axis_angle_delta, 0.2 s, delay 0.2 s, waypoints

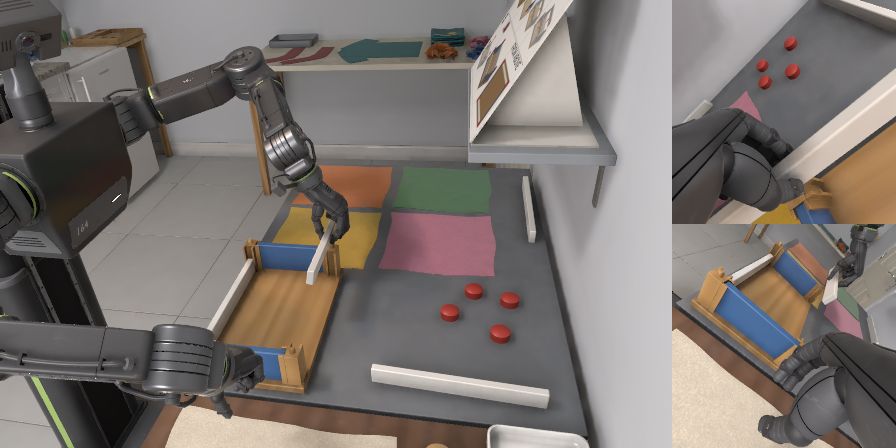R 526 -336 126, 0 0 -100, 5 100 0, 33, tips 12 16 104, 20 62 106, 6 62 105, -9 34 55, -18 32 50. L 567 85 127, -15 0 -99, -99 -2 15, 9, tips 13 -28 104, 20 -49 106, 5 -50 105, -9 -36 47, -18 -35 43. Base. Camera 814 -796 713, -21 83 -52, 98 21 -7

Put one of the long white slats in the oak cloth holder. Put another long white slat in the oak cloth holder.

right position: 0.0 -0.1 0.0; gripper: 3.4; thumb: 0.1 -0.1 0.0; index: 0.0 0.0 0.0; ring: 0.0 0.0 0.0; little: 0.0 0.0 0.0
left position: 0.5 -7.1 0.0; rotation: -0.02 0.99 0.14 5.1; gripper: 0.0; thumb: 0.3 -1.8 -0.7; index: -0.3 1.1 -0.4; middle: -0.1 0.7 -0.3; ring: 0.0 0.0 0.0; little: 0.1 0.1 0.1
base: 0.0 0.0 0.0
